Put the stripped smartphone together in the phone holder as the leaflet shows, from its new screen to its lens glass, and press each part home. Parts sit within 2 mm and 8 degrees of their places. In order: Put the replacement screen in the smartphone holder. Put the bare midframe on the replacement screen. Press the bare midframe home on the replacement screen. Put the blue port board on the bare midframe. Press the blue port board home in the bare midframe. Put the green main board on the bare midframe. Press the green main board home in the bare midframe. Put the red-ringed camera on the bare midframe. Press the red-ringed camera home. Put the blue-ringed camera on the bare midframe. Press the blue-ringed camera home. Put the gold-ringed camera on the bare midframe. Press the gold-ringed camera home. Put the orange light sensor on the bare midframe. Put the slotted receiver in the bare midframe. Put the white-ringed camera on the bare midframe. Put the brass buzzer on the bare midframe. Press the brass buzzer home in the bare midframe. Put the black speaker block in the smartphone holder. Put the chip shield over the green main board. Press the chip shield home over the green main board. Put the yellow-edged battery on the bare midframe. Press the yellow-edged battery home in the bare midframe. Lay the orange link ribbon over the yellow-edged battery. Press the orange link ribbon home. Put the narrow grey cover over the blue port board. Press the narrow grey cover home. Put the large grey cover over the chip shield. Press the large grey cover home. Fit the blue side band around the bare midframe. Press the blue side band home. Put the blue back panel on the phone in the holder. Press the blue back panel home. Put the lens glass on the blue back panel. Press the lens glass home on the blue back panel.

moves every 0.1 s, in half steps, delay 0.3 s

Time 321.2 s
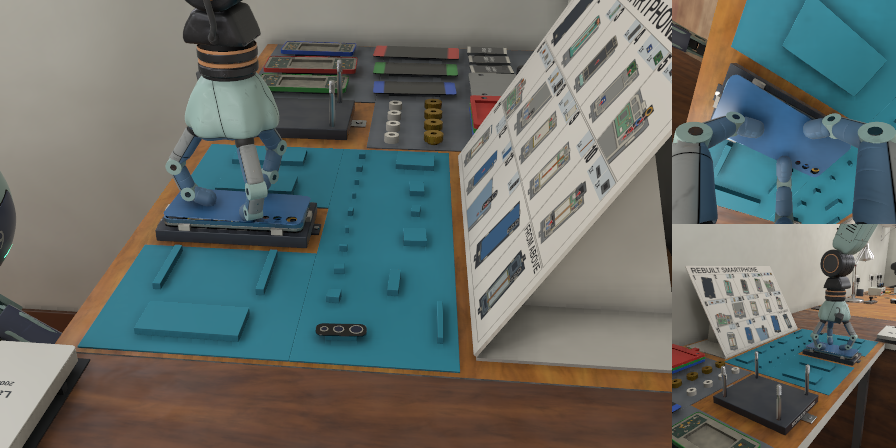C528 R471591431500600500599500488047t500468632i527516632m473516632e422457446

R498524500t500500501m499501501
R498528500m499501502
R500530500i502500503m499501503
R500530500t500500504i502500504
Rt500501504m499501504
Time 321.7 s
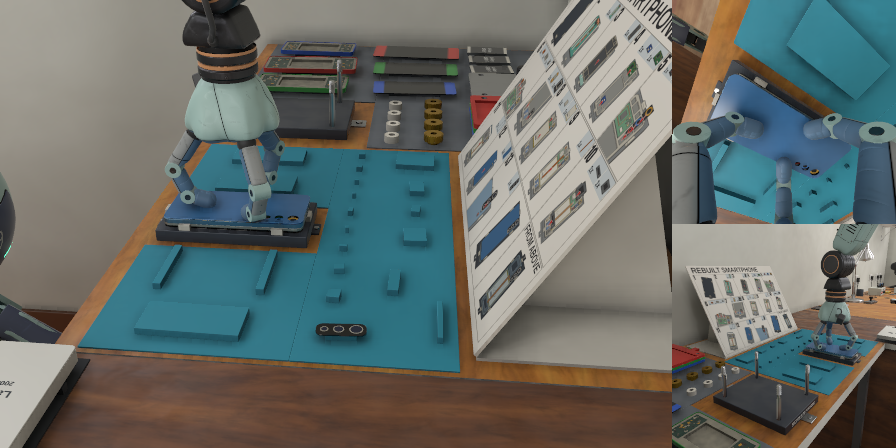C528 R471592431501600500600499493047t500468631i527516631m473516631e423458445

Rt500501505i503501506m499501505
R500532500
R500532500t500501505m498501505
Ri503501506m498501505
Rt500501505m498501505
R500530500t500498507i506502508m496503507
R500514500t500498508m495503508
R500494500i507502508
R500478500t500496505i508503506m494504506
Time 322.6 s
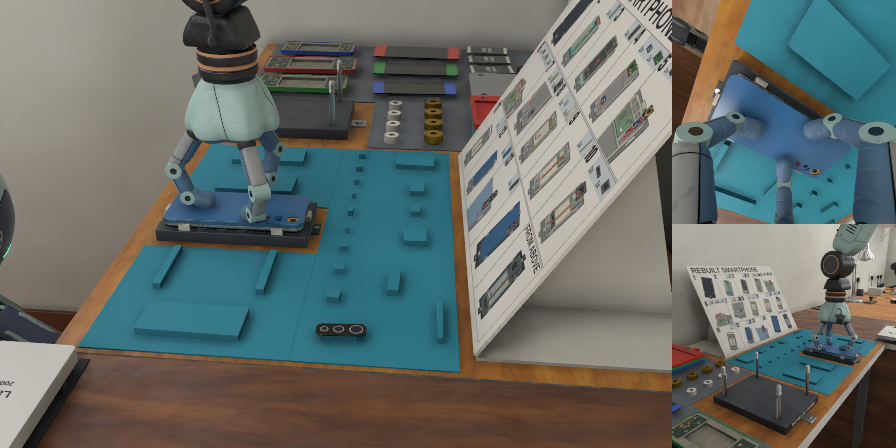C528 R471592431500600500600500493047t500468632i527516631m473516631e423458445

R500466500m495503503
R500472500t500499497i499500498m501499497
Rt500501496i496499496m503498496
Rt500501496i496499496m503498496
Ri498499497
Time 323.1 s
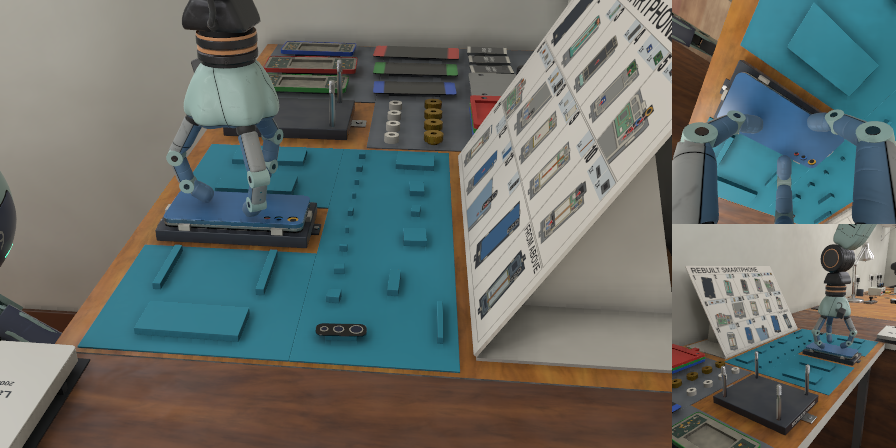C528 R471587431500600500600500494057t500465639i534518640m468519640e419455446

Rt500499500
hold
Rt500500499
Rt500501499
R502500498t500506497i495497498m505497497
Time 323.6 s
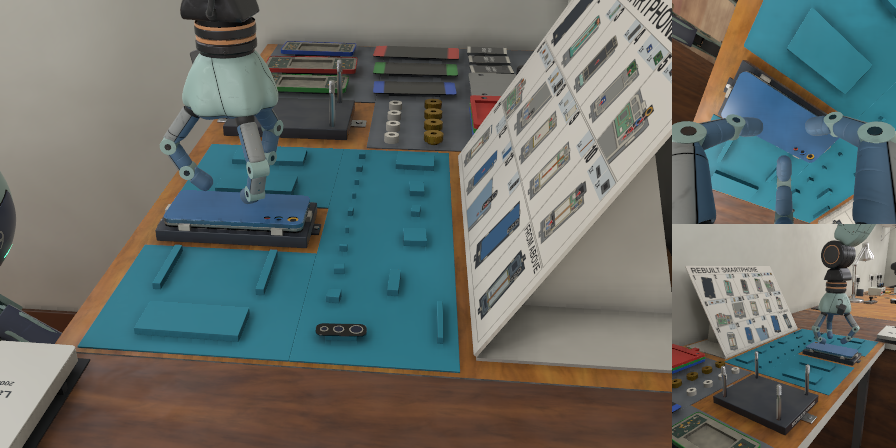C528 R471585431500600500600500494052t500466635i529517635m471517635e418455447

R507498484500504500500t500503500i496498499m503498499
R518496466500510500500t500512495i483491491m516491492
R532498441500518500500t500507499i496498499m505497499
R544502417500524500500t500502500i497498499m503498499
R552508403500526500500t500501501i502501503m499501502
R553512399500528500500
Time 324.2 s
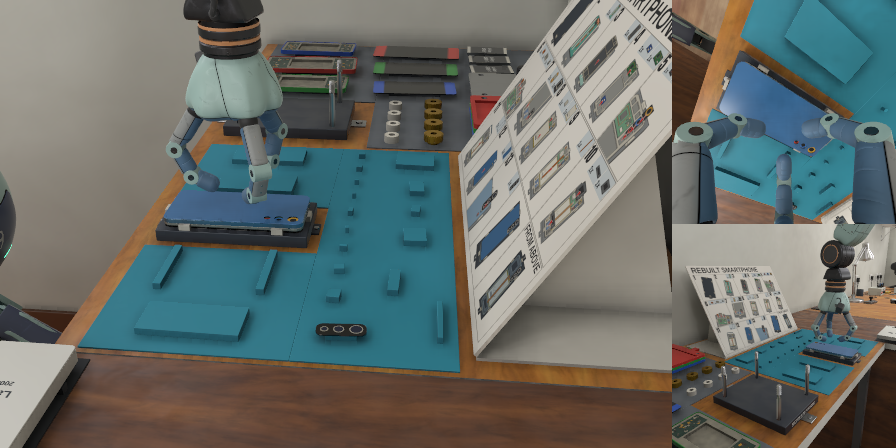C528 R473585427500600500600500490040t500471633i524514632m476514633e419456445

R555516399498530500500t500502500m500500501
R554518401498530500500
R552518403498528498500
R547520408500526498500
R536520431500520498500
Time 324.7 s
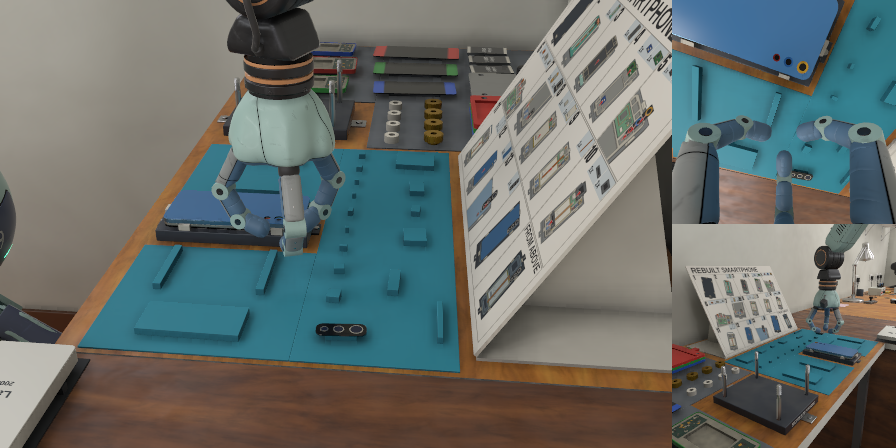C528 R486587402499600500594501465031t500477632i521512633m480512632e430466433

R525518457498512498500
R513510479498506498500
hold
hold
hold
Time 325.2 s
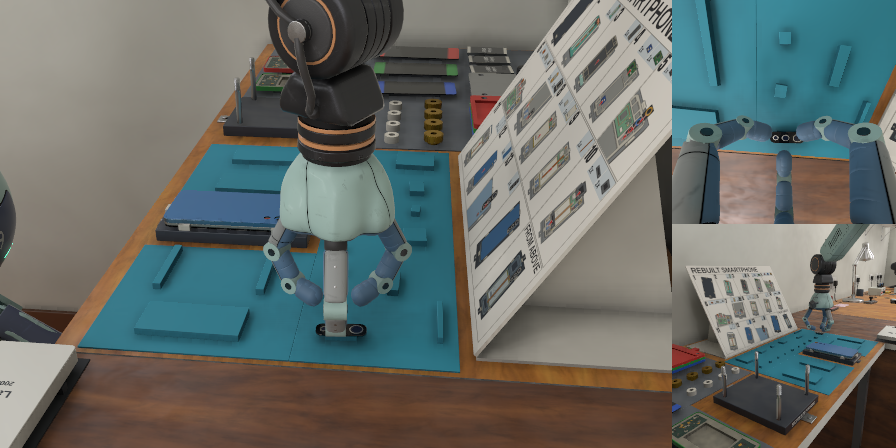C528 R497592381499600500585501447031t500477633i520512633m480512633e439479422

hold
R500506500
R500512500
R500514502
R498512502
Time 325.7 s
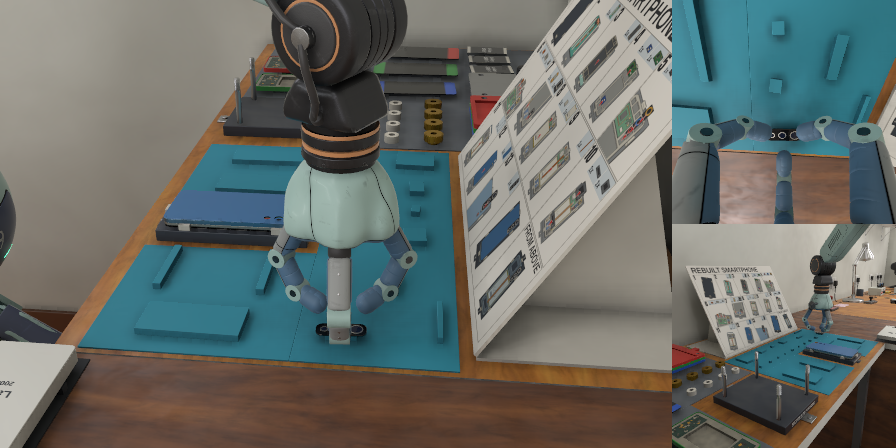C528 R498593380500600500584500446031t500477633i520512633m480512633e439480421

R498508500
hold
hold
hold
hold
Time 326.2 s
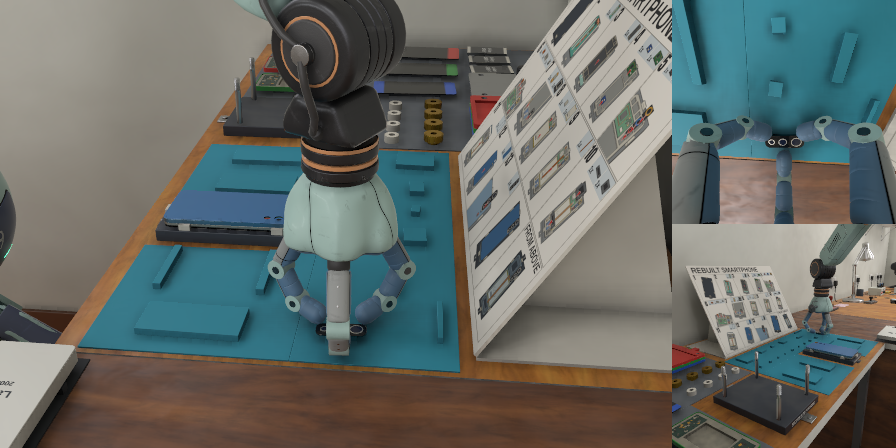C528 R497596380500600500584500446031t500477633i520512633m480512633e440481421

Rt500505500i496498500m504497500
hold
Ri496498500m504497500
Rt500503500i496497500m505498500
Rt500503500i496498500
Rt500499499i499500499m501499499
Rt500500498i498500498m503498497
Rm503497497
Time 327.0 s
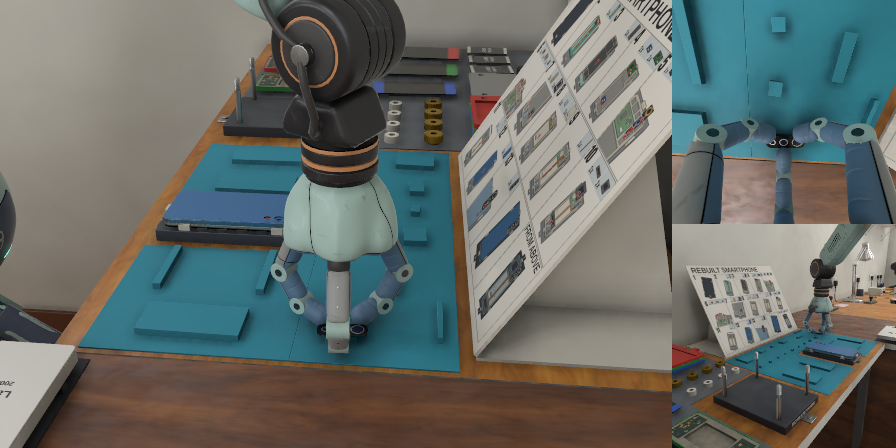C528 R497596380500600500584500446021t500482633i516509633m484509633e440481421

R500498500500502500500t500502499i497500499m504497498
R500492500
R500486500t500502500
R500486500
R500490500
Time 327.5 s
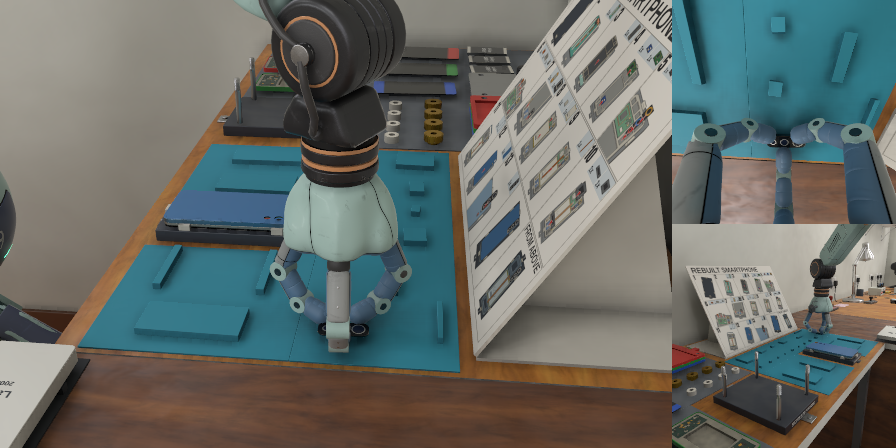C528 R497596380500600500584500446020t500482632i515508632m484509633e440481421

hold
R500498500
hold
hold
hold
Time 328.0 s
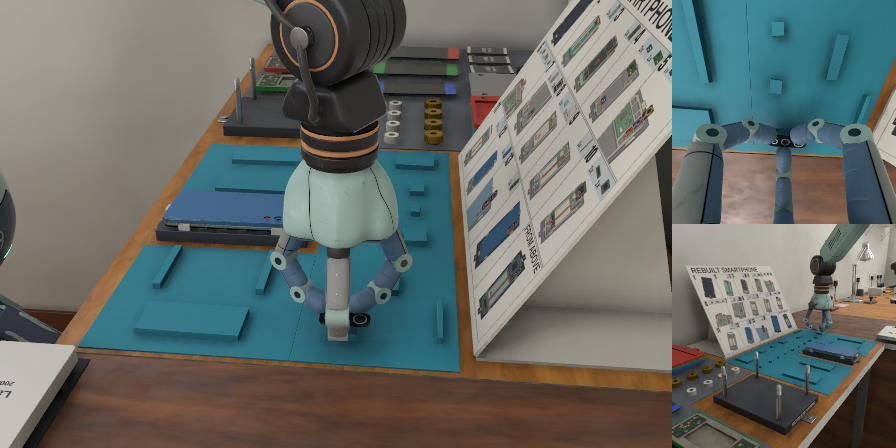C528 R497593380500600500584500445019t500482632i515508632m485508633e439480421

R495494517
R487486539
R476482569
R466486593500500502500
R460488609
R461492613
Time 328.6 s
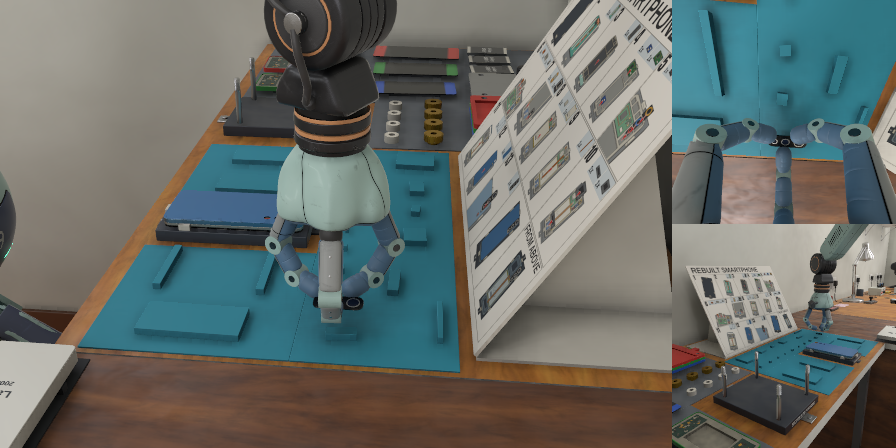C528 R495591386500600500584500445019t500482632i515508632m485508633e438477424

R461496611
R463500602i499500500m504497497
R471504578
R480508550
R492508524
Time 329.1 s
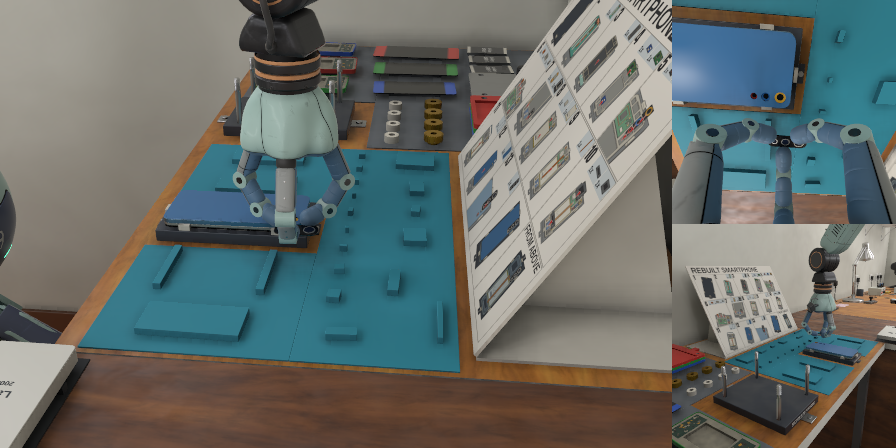C528 R485589415500600499584500445019t500482632i515508632m485508633e430464438

R497506509
R500506500
R500506498
hold
R500502500
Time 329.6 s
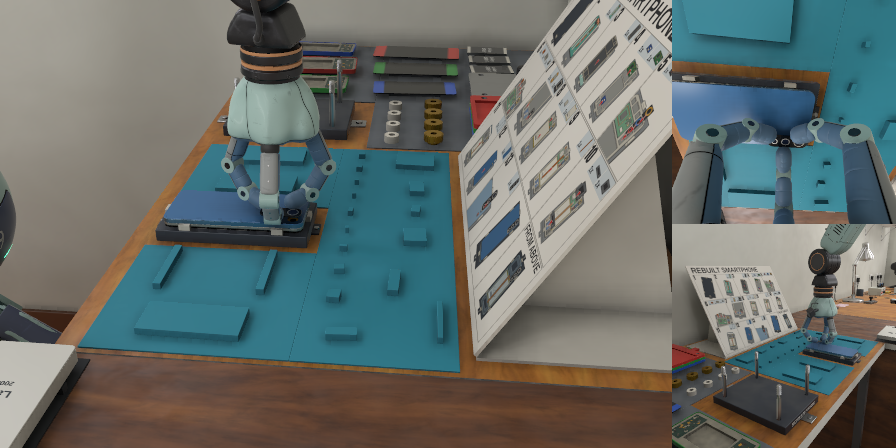C528 R481590425499600500584501445019t500482632i515508632m485508633e427462443

R500502500
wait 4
Rt500501500m502498499
Rt500500499i499500500m501500500
Rt500498500i502501500m498501500
Rt500495500i504502500m496502500
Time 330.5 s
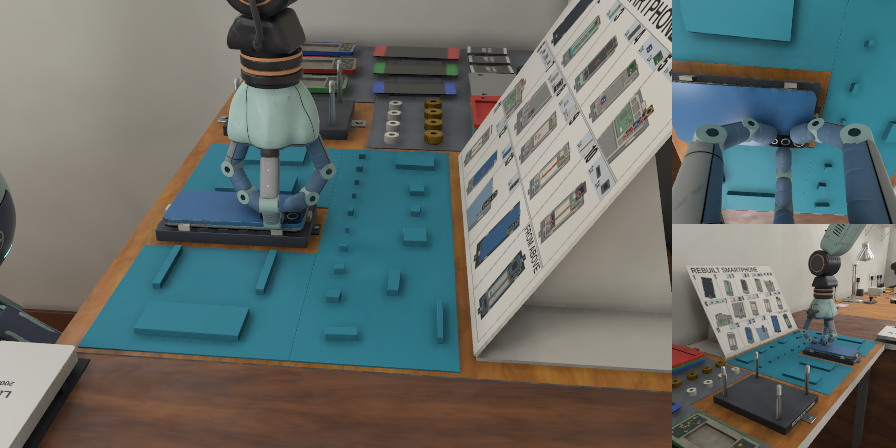C528 R481591425499600500584501445019t500482632i515508632m485508633e428462443

Rt500495500i505503500m495503500
hold
hold
Ri501501500
R500498500
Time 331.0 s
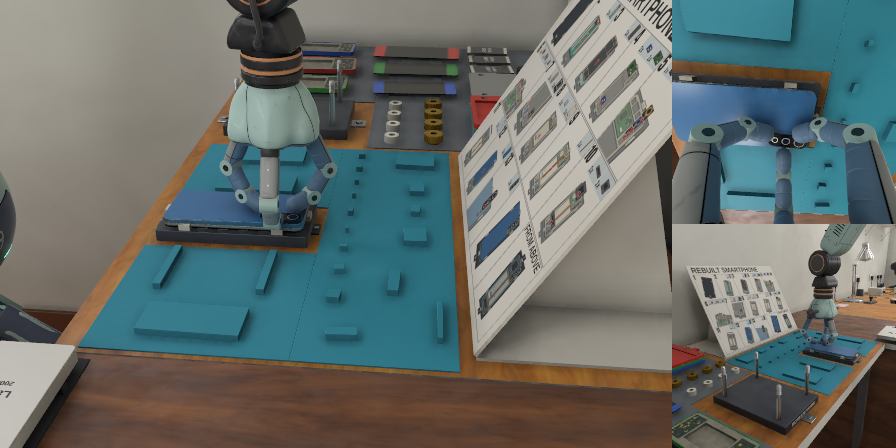C528 R481591425499600500584501445026t500478632i518509632m482510633e428462443

R500494500
R500492500
R500490500
R500492500
hold
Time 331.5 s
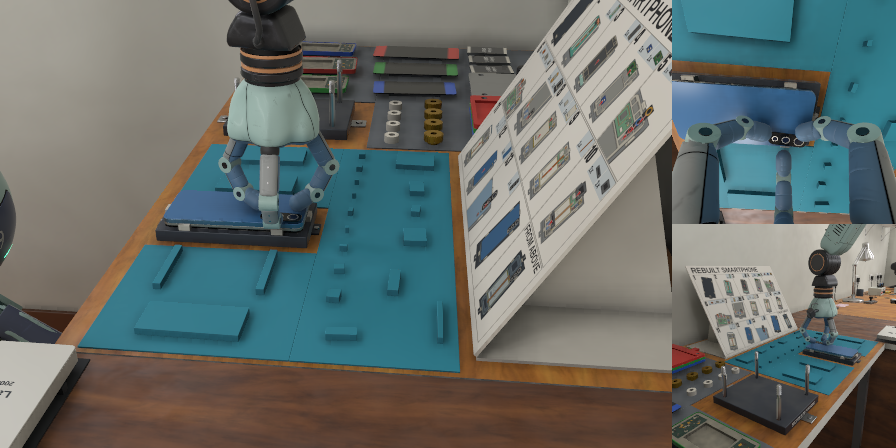C528 R482590425499600500584501445030t500477632i520511632m480511633e428462443

hold
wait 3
Rt500512500i490495500m511494499
R502500498t500504499i496498498m505497497
Rt500512493i484491489m517491488
R502500498t500502500i496498500m504498500
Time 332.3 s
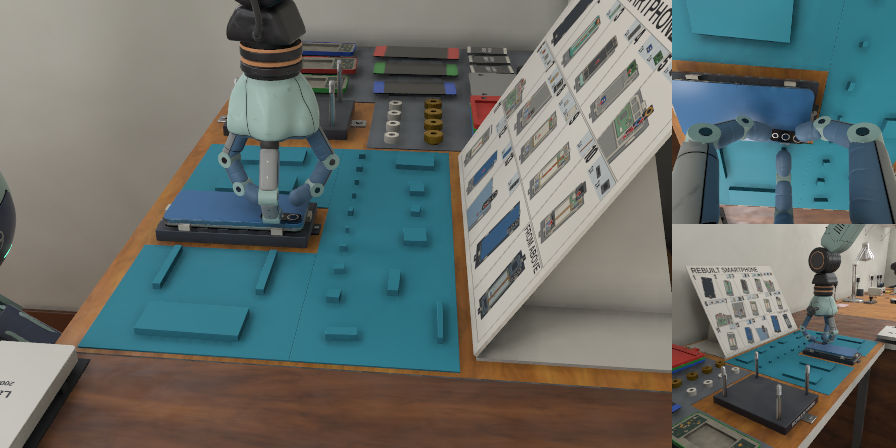C528 R482589425499600500584501445030t500477632i520511632m480511633e427461443

R504500497t500501502i499499503
R504500497t500499504i501501506m498501506
R504502497t500502502
Rt500508495i490494492m510494492
R502500498t500517487i478487479m522487479
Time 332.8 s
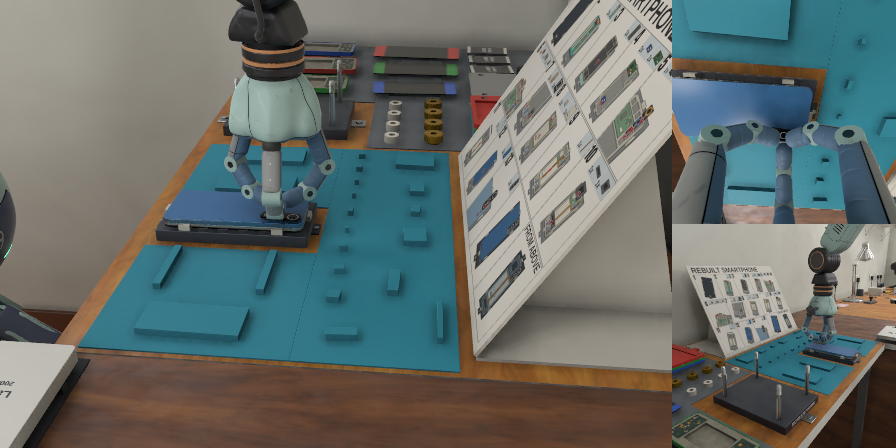C528 R482589424499600500584501445009t500486632i510506631m490506631e427461443

R502500498500500498500t500500501i501501501m499501501
R502506498
R500510500
R500508500
R500504500500498500500
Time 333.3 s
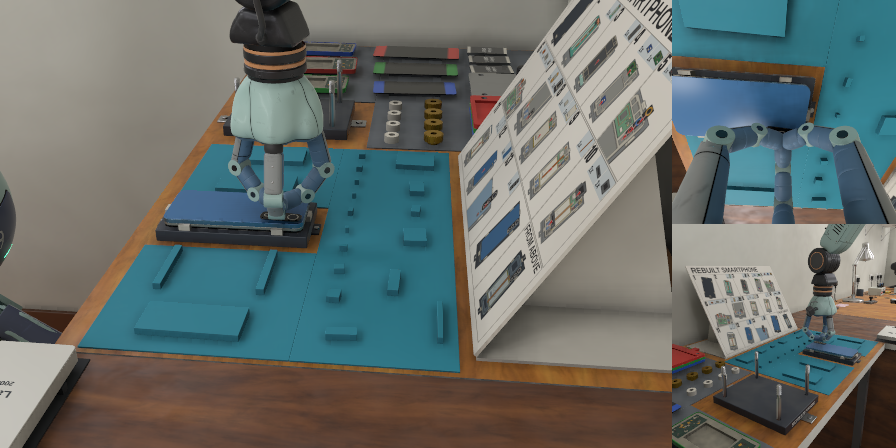C528 R483590424500600500584500445000t500491630i506503630m494503630e428462442

R500502500500488500500
R500502500500480500500
R500508500500484500500i501500500
R498514500
R498516500t500500501i501500501
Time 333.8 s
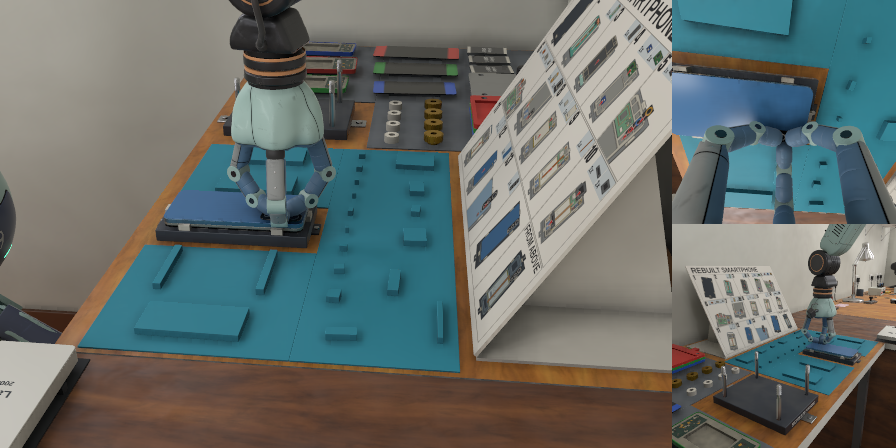C528 R483591424500600500587500450005t500489632i509506632m491506632e428462442

R500516500
R500516500t500502500i498498499m503498499
Rt500505497i493495495m508495495
Rt500509494i488492490m513492490
Rt500508495i489493491
Rt500507497i491495494m510494493
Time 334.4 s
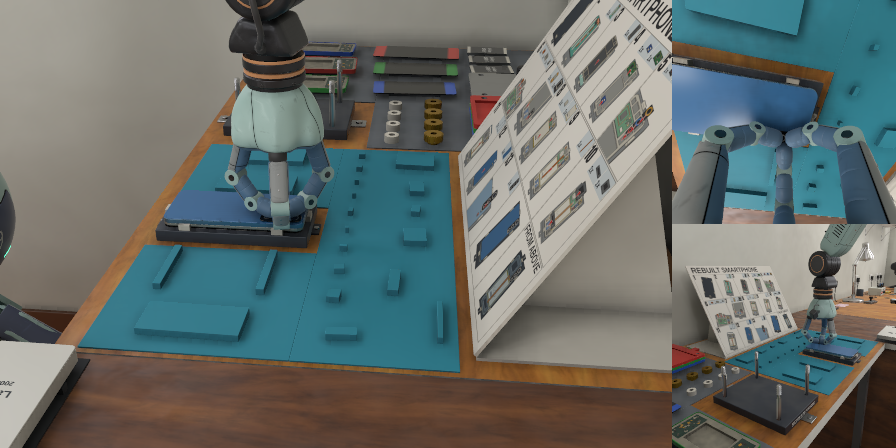C528 R483592424500600500589500455005t500489631i509506631m491506631e429463442

Rt500506497
R500508502t500506498i492496495m509494494
R500496502t500503499i495497497m506496497
R500480502t500499502i501501501m500499501
R500466500t500496503i505503503m496502503
R500462500t500496502m495502502
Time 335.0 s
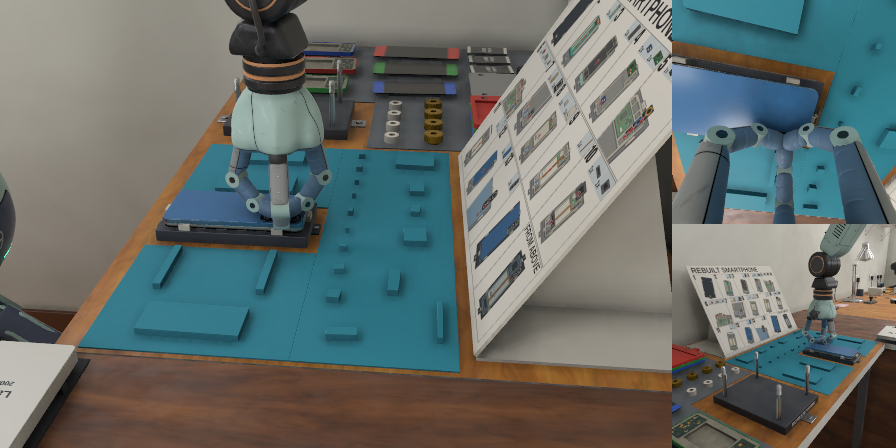C528 R483592424500600500589500455000t500492629i506503629m493504629e429463442

R500476500
hold
hold
hold
hold
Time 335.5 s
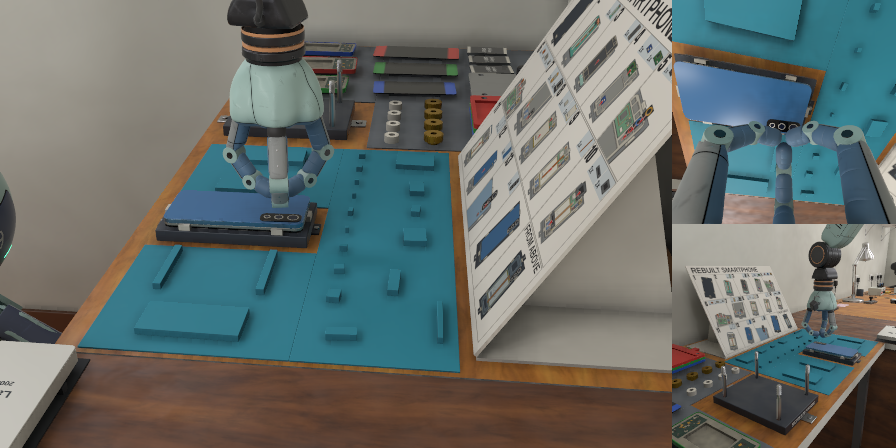C528 R483585424500600500589500455008t500488632i510506632m490506632e425460443

R492488501t500488500i511506500m490506500
R482476501t500479502i521512505m480512505
R466458504t500478506i521512507m480512507
R452442506t500485506
R445432508
R442430506t500497502
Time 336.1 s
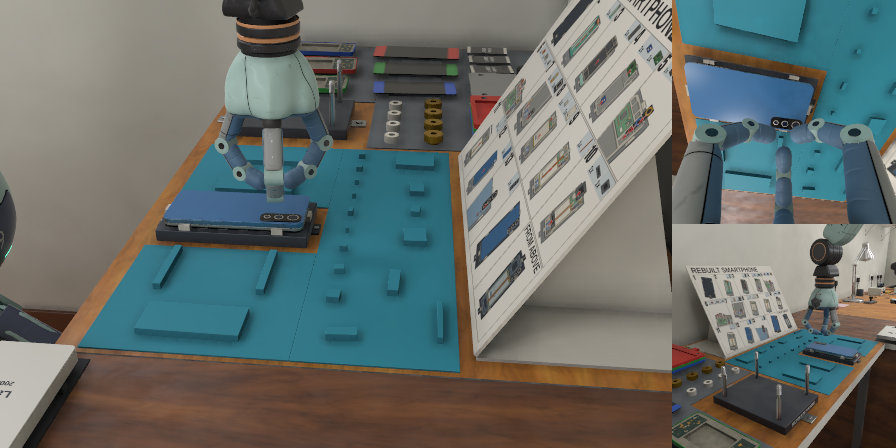C528 R481583424500600500589500454027t500478633i519510633m481511633e422458444

R444432506
R448436507
R462452505
R476470502
R490486500
